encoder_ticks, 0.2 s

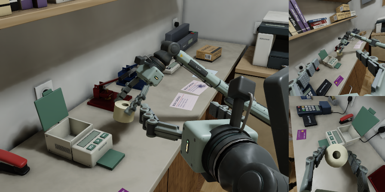R joints 82 44 -46 87 -86 84 -15, 663 -153 151, 40 60 -69, 84 -55 0, 70. L joints 81 57 -2 133 -79 81 29, 365 142 366, 67 -73 -15, -75 -66 -10, 116. Torso joints 200. Camera 223 548 609, 41 -79 -46, -89 -46 0
2978,2550,1530,3038,1071,3000,1873,70,2966,2701,2026,3563,1149,2966,2379,116,200

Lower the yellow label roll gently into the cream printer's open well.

3035,2458,1471,2953,985,3000,1944,64,2964,2701,2028,3562,1151,2965,2377,116,200
